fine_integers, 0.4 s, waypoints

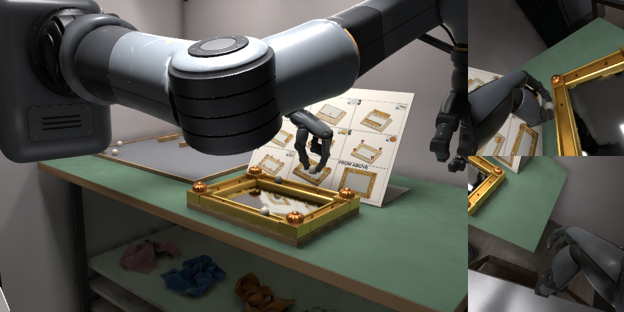R 455 -524 228, -43 -3 -90, 90 8 -43, 28, tips 17 16 108, 27 77 109, 6 44 74, -13 40 66. L 639 -67 98, 0 -1 -100, -55 84 -1, 4, tips 16 -32 123, 25 -61 124, 6 -45 64, -14 -43 57. Base. Camera -112 -860 393, 53 81 -25, 84 -55 1
45462,-52383,22800,-18964,-20610,4642,2795,1696,1598,10756,2672,7685,10899,560,4400,7437,-1310,4012,6647,63941,-6674,9836,8944,-30064,137,436,1613,-3202,12299,2480,-6120,12431,560,-4457,6352,-1354,-4265,5664,0,0,0

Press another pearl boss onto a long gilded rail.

45467,-52354,22840,-18963,-20606,4636,2838,1754,1507,10730,2680,7670,10895,560,4420,7377,-1329,4011,6657,63957,-8928,6839,8695,-30193,236,0,1820,-4083,12077,2383,-5256,12138,560,-4466,6353,-1330,-4185,5709,0,2,4
